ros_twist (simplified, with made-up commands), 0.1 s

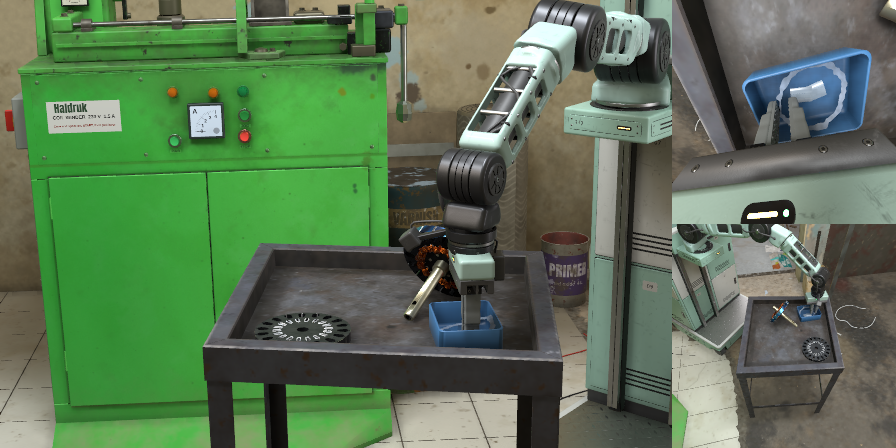R 888 1 27, 0 0 -100, -72 -70 0, 14. Camera 2099 861 610, -71 -65 -27, -67 74 -2

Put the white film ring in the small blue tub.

twist: {linear: {x: -0.031, y: -0.034, z: 0.146}, angular: {x: 0.00, y: 0.00, z: 0.00}}
gripper: {position: 0.014}
